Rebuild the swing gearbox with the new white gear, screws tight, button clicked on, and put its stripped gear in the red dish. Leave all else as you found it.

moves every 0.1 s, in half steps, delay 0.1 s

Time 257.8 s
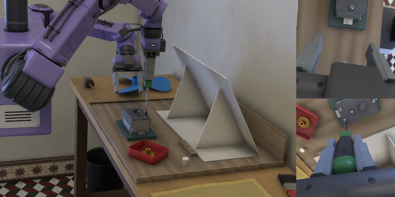C520 R506615610500600501500499600030e474537536 L490642649515582445403500475078e401589699

R500512498496644501500e491502514
R500512498498644501500e488502516
R501510496498636501500e477498519
R499496498498588501500
R499484498498526501500
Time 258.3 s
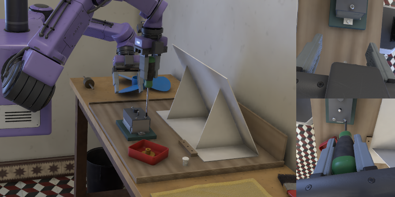C520 R506615610500600500587500549030e469536539 L490642649515582445403500475078e401589699

R498482500498452501500
R500486498500402502500
R499496498500370502500e550514469
R499500498500362502500
R499500498502360500500
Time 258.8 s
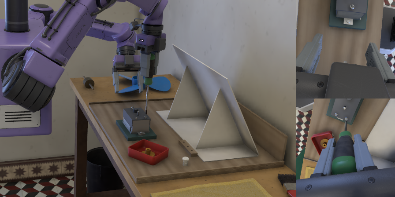C520 R506612610500600498553501585030e471537537 L490642649515582445403500475078e401589699

R499500498502360500500
R500500498502360500500
R500500498500360500500
R500500498500360502500e549538476
R500500498500358500500
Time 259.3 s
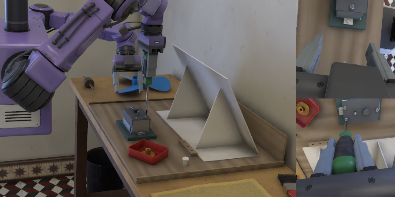C520 R506613610501600499452501588030e482542531 L490642649515582445403500475078e401589699

R500500500500358500500e550548479
R502500500500358500500
R500500500500360500500e546554486
R502500499500360500500
R502500500500360500500
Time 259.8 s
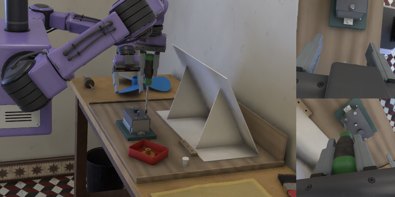C520 R506612610501600500401501489030e494554526 L491642649515582445403500475078e401589699

R502500500500360500500e534558496
R500500500500360500500
R500500500502360500500
R500500500500358502500e524558503
R500500500500358502500
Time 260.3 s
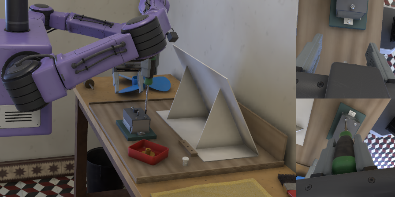C520 R506612610500600501452501412030e500563526 L491642649515582445403500475078e401589699

R500500502500358500500e518562510
R500502502502360500500
R500502502502360500500e511560513
R500502502500360500500
R498502501500360500500e505562522
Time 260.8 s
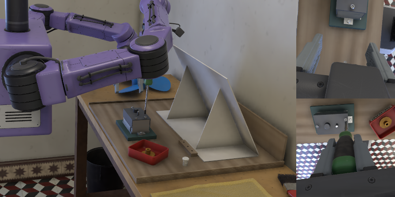C520 R506613610499600500562501422030e504579529 L491642649515582445403500475078e401589699

R498502501500360500500e502550517
R498502500502358500500e502532509
R498502500502358500500e501514506
R499502498500358500500
R496502499500368500500
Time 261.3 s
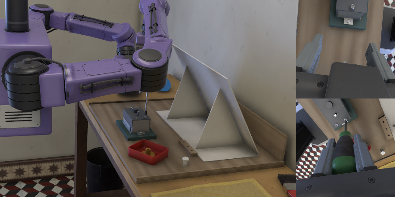C520 R506613610499600499600501507030e504585531 L491642649515582445403500475078e401589699

R498502500500406500500
hold
hold
hold
R500500500500500500500
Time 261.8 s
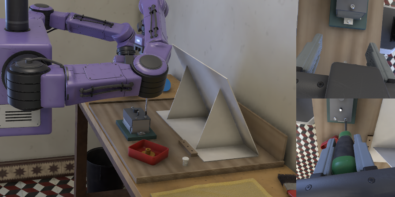C520 R506614610499600499583501556030e504590533 L490642649515582445403500475078e401589699

hold
R500500500
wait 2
R499502498502500500500
R500510500
R500518500502508500500
R500516500500548500500e502500490
R500510498498596500500e503476486
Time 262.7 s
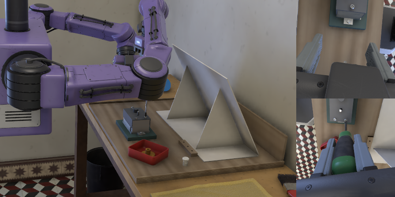C520 R506615610499600500583501555030e504591533 L490642649515582445403500475078e401589699

R500508498498630500500e503456480
R502508499498642501500e501444480
R502508499497644503500e498442481
R502506499498644501500e495442485
R500506498498644501500
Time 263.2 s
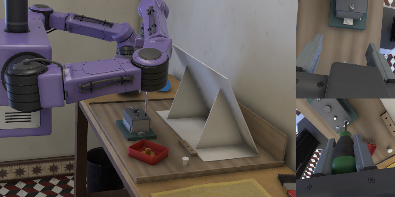C520 R506616610499600501592501462030e505581528 L490642649515582445403500475078e401589699

R500506498498644501500e490444489
R500506498498644501500
R500506498498644501500e484446496
R500506498498644501500
R500506498500646502500
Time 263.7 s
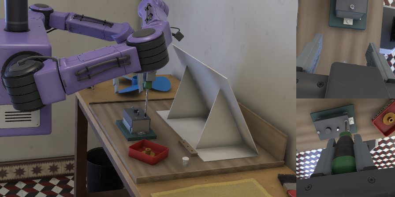C520 R506616610501600501521501402030e502570526 L490642649515582445403500475078e401589699

R500506500500646502500e474442498
R498506500500646502500
R498506500500644502500e472450508
R498506500500644502500
R498506500500644500500e464452512
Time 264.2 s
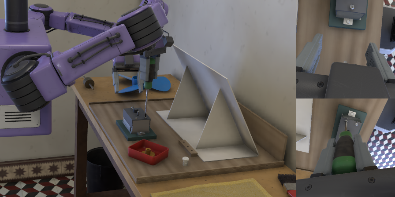C520 R506616610501600501423501436030e497557526 L490642649515582445403500475078e401589699

R500506502500644500500
R500506502498644500500
R500506502500644500500e454454522
R500506502500644500500
R500506500500646500500
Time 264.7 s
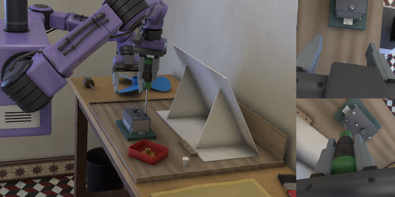C520 R506616610500600499407500537030e487546530 L490642649515582445403500475078e401589699

R502506500500646500500e449464527
R502506500498646500500
R500506502498644500500
R500506500498644500500e445476534
R500506500499644498500e454482528
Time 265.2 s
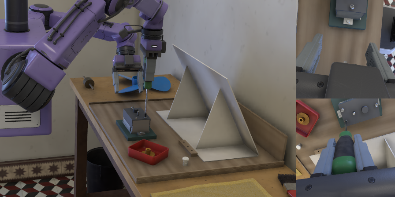C520 R506616610499600500501500600030e474538536 L490642649515582445403500475078e401589699

R502506500498644500500e476492517
R502506500498644500500e480496516
R502502499498636500500
R502490499498588500500
R500478498498526500500
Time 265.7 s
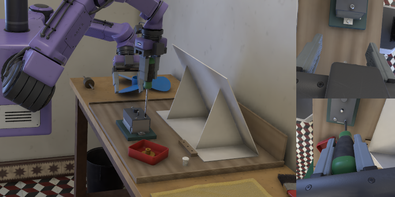C520 R506616610499600500583501556030e469536539 L490642649515582445403500475078e401589699

R499476498498452500500e518500484
R499484498500400500500e539508472
R500496498500370500500e553516467
R502500499500360500500
R500500500500360500500
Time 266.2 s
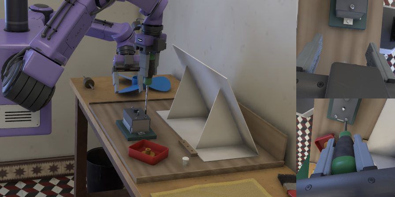C520 R506613610499600499562501578030e472537537 L490642649515582445403500475078e401589699

R498498500500360500500
R498498500501360502500
R499500498500360502500
R500500498500360502500e549538476
R500500498500360500500
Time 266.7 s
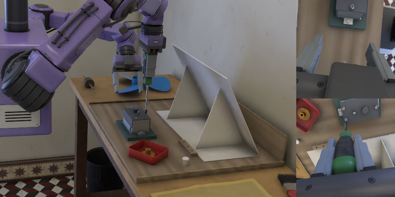C520 R506612610500600499462501592030e483542531 L490642649515582445403500475078e401589699

R502500499502360500500
R502500499502360500500e545548482
R500500498502358500500
R500500500500358500500e542556489
R500500500500358500500
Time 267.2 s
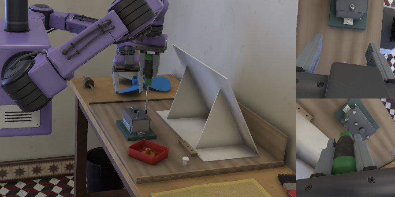C520 R506613610500600500401500511030e493552527 L490642649515582445403500475078e401589699

R500500500500360500500e534556496
R502500500500360500500
R500500500500360500500e529560500
R502500500500360500500
R500500502502360500500
